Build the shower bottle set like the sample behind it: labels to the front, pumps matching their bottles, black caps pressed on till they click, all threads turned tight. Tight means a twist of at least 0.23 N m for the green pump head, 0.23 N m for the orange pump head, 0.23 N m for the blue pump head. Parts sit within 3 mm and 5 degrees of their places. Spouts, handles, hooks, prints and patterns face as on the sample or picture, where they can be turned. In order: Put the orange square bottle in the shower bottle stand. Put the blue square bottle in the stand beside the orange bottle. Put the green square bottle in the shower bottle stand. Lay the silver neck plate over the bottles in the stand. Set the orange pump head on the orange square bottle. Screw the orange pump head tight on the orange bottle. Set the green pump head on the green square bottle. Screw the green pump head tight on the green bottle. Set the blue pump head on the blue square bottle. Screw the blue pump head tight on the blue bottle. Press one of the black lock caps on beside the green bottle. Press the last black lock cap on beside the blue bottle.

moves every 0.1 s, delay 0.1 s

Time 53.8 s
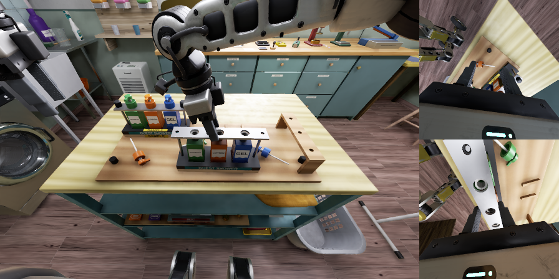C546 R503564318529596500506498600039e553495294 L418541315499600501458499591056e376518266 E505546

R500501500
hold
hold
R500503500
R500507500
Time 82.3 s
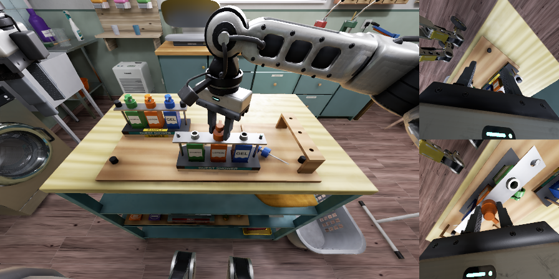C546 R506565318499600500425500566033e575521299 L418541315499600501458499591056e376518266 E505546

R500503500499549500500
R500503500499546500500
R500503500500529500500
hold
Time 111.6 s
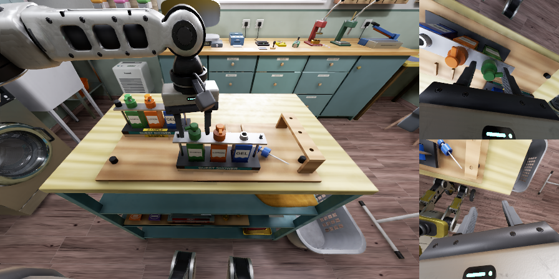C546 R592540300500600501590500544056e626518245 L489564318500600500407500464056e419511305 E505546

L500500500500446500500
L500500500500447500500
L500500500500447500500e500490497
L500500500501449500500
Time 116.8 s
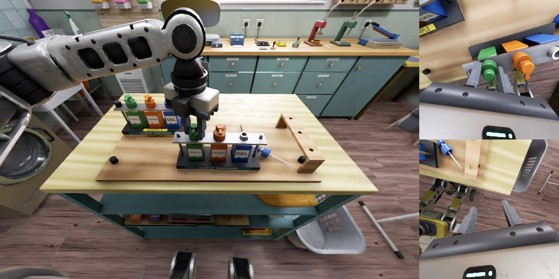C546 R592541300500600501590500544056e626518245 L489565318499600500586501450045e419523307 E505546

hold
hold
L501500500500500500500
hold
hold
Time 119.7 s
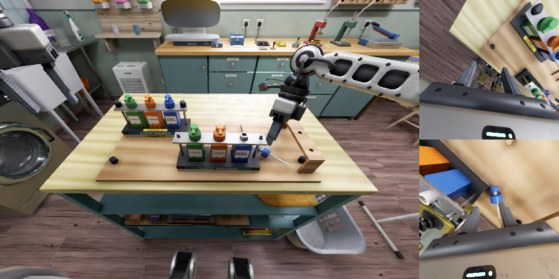C546 R546578324481594471560534572044e603527285 L418541315500600500587500549056e376518265 E505546

R501514500500502500500
R501517500500502500500
R500517500
R500517500
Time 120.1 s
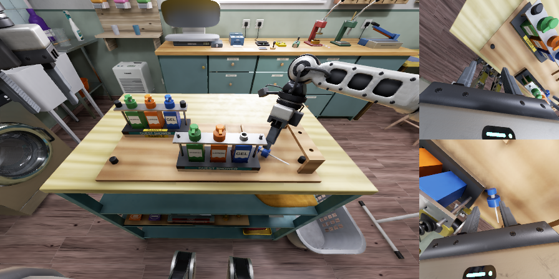C546 R546585324480594472562534571044e603530284 L418541315500600500587500549056e376518266 E505546

R500516500
R500514500
R500512500
R500508500
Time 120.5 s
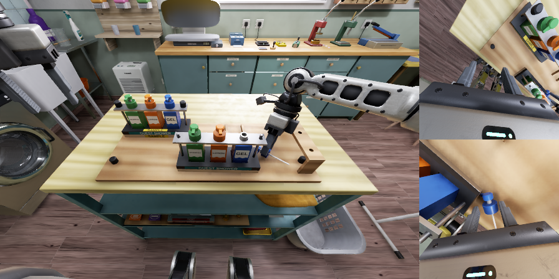C546 R546591324480594472562534571044e603532284 L418541315500600500587500549056e376518266 E505546

hold
hold
R500500500500500500485
hold
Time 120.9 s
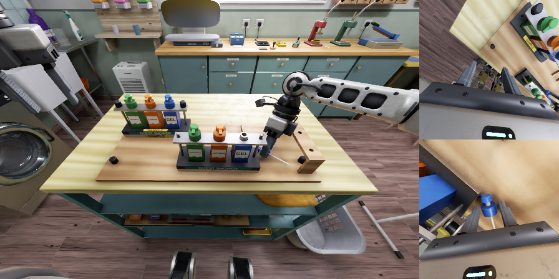C546 R546592324480594472562534571044e603533284 L418541315500600500587500549056e376518266 E505546

hold
hold
R500500500500500500495
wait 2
R504491504500500500490
R507481507
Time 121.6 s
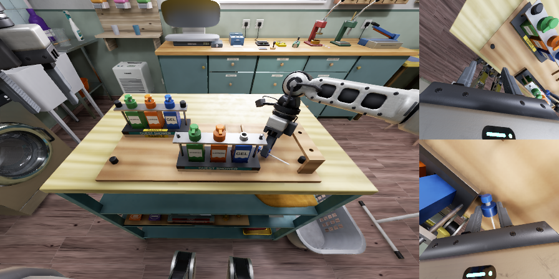C546 R547591325480594472562534571032e603533284 L418541315500600500587500549056e376518266 E505546

R506469506
R503460503e500479499
R499453501500500501500
R496451499502499505500
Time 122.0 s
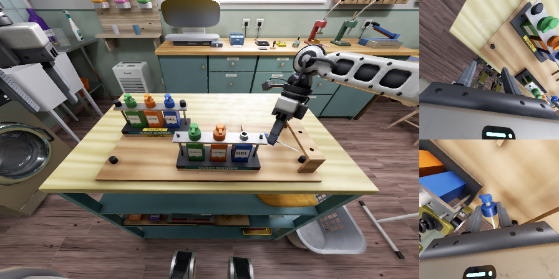C546 R548576326480594472562534571032e603526284 L418540315500600500587500549056e376517266 E505546

R490454498507496514500 L500499500
R484459496510493523500
R480467495512491528500
R479474495513491530500
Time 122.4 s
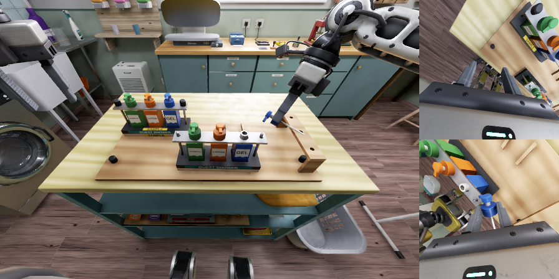C546 R542555325454587482543539581032e609523278 L418540315500600500587500549056e376518266 E505546

R480479495514492531500
R481481494514492530500
R481481493513492530500
R481481493513491530500e508521487
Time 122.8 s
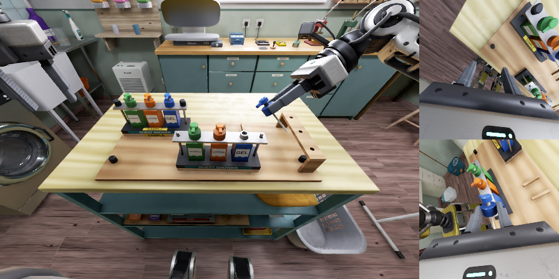C546 R533546322421561490514534593032e616532271 L418540315500600500587500549056e376518266 E505546

R482481493513491530500e505519490
R483481493514492530500e502524492
R483482492514492530500e498528496
R485486492513492528500
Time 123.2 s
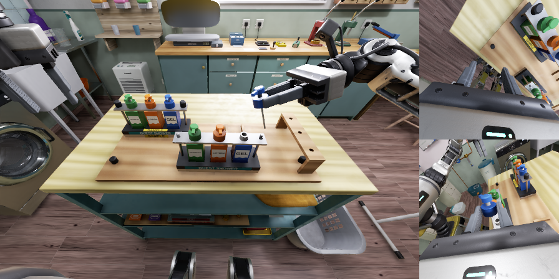C546 R525538319403522487490515598032e617543267 L418541315500600500587500549056e376518266 E505546

R489499494510494522500
R493512496506496514500
R497512498503497507500
R499506499
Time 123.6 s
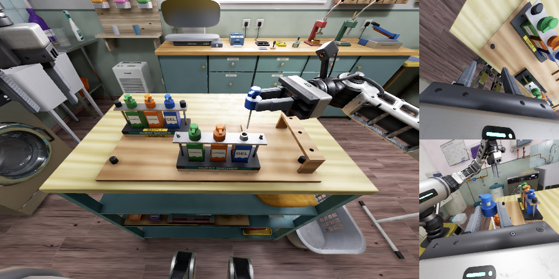C546 R522540317402501482482501598032e614551267 L418541315500600500587500549056e376518266 E505546

R499502500501500500500
hold
hold
R500511499
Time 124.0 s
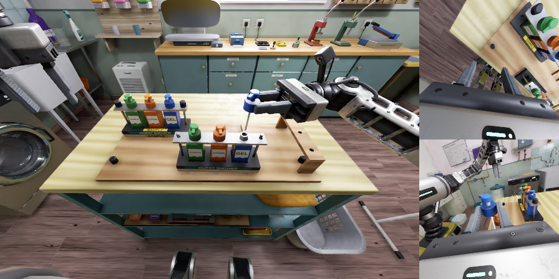C546 R522541317402500482482500598032e614553267 L418541315500600500587500549056e376518266 E505546

R500521499
R500527500
R500529500
R500528500
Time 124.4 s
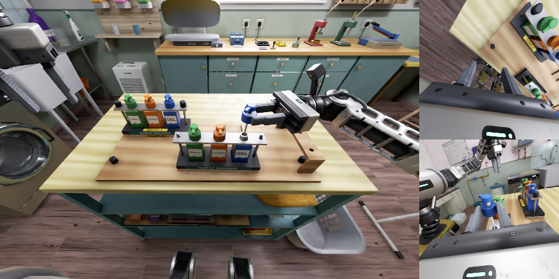C546 R522550317402500482482500598032e613556266 L418541315500600500587500549056e376518266 E505546

R500524500
R500515500
R500507500
hold
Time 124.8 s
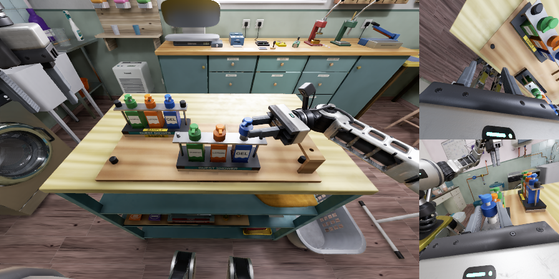C546 R522559317402500482482500598032e612560265 L418541315500600500587500549056e376518266 E505546

hold
hold
R500503500
R500507500
R500509500
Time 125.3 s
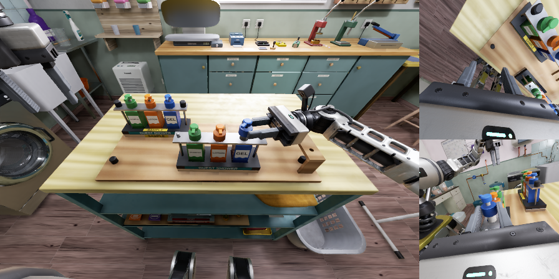C546 R522560317402500482482500598032e612561264 L418541315500600500587500549056e376518266 E505546

R500508500
hold
R500501501
hold
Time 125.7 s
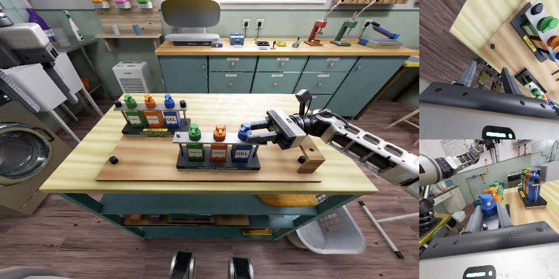C546 R522563317402501482482500598032e611562264 L418541315500600500587500549056e376518266 E505546

hold
R500500500500500500523
hold
hold
hold
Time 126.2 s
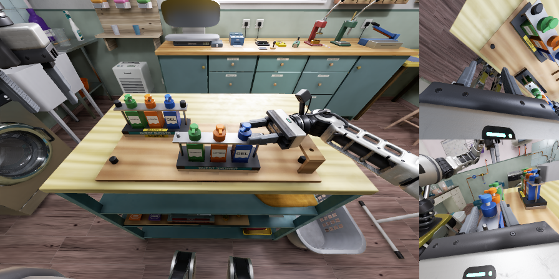C546 R522563317402501482482500598055e611562264 L418541315500600500587500549056e376518266 E505546

R500500500501499496500
R500499500502496490500
R499498500504492483500
R499498500507489475500e495470525
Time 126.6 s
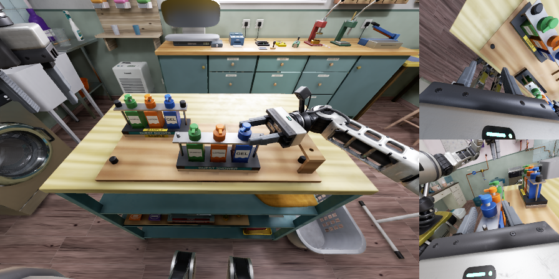C546 R522562317403511477477500597055e611557268 L418541315500600500587500549056e376518266 E505546

R500498499509487471500
R500499499511487470500
R500500500513487471500
R500500500514487472500
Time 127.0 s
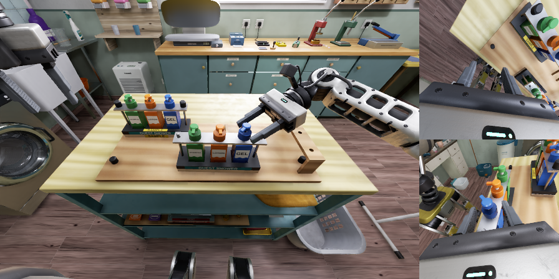C546 R521562317423554466459500591055e606543280 L418541315500600500587500549056e376518266 E505546

R501501500515486472500
R501502499517486473500e480467519 Le500500500
R500502500518487474500
R501502500519487476500
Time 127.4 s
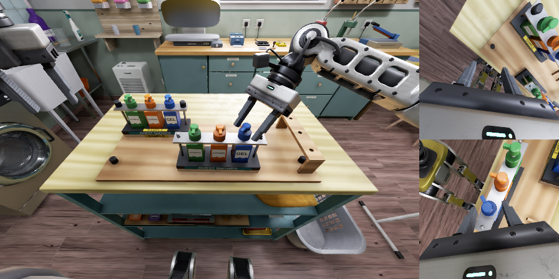C546 R522562317455584469443500582055e599532287 L418541315500600500587500549056e376518266 E505546

R501503501520487477500
R501504501521487479500
R501503501516490484500
R501501500509495492500
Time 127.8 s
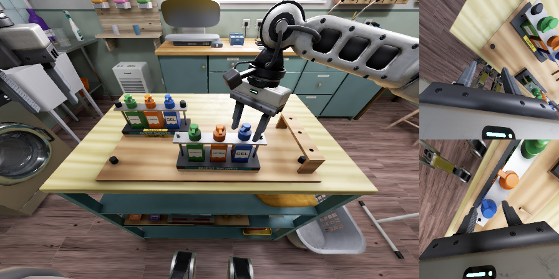C546 R522564317492599492428500569055e591522292 L418541315500600500587500549056e376518266 E505546

R500500500
hold
R499500500500500500500
hold
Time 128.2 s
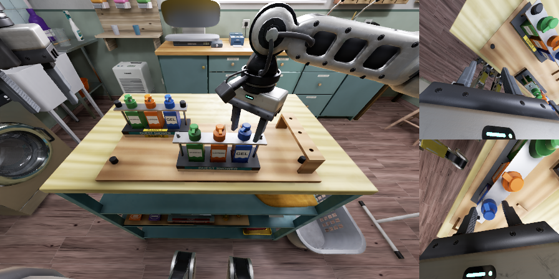C546 R522564317500600500425500566055e590520293 L418541315500600500587500549056e376518266 E505546

R500500500
hold
R500501500
R500501500500500500473
hold
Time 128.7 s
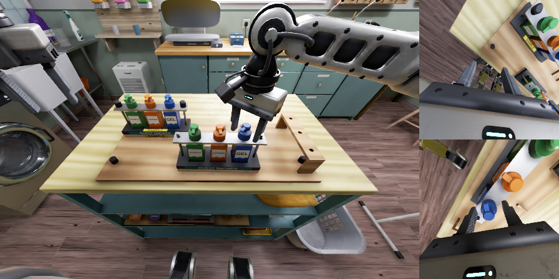C546 R522564317500600500425500566040e590520293 L418541315500600500587500549056e376518266 E505546

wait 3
R500500500500500500495
hold
hold
R500500500500523500490
R500500500500544500500
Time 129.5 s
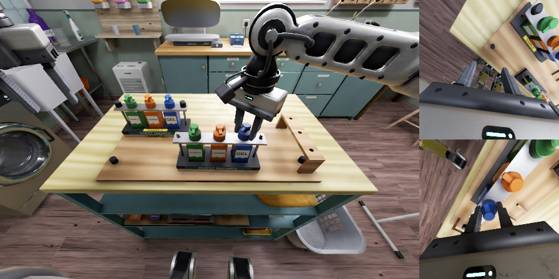C546 R522564317500600500425500566033e590520293 L418541315500600500587500549056e376518266 E505546

R500500500500545500500
R500500500500533500500
R500500500500510500500
R500500500500487500500e499498500
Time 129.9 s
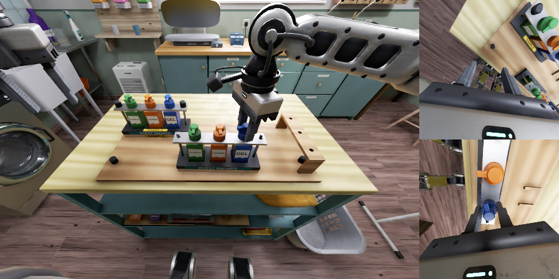C546 R522564317500600500476500597033e590519293 L418541315500600500587500549056e376518266 E505546

R500500500500467500500
R500500500500455500500
R500500500499450500500
R500501500500449500500
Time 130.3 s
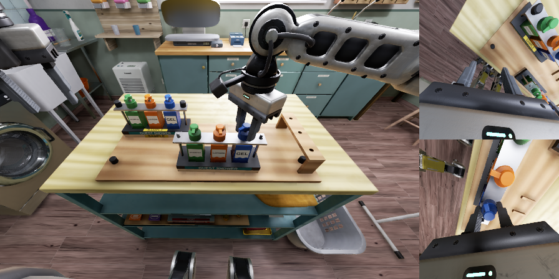C546 R522564317500600500437499578033e590519293 L418541315500600500587500549056e376518266 E505546

R500501500500449500500
R500501500500449499500
R500501500500449499500
R500501499500452500500e500501500
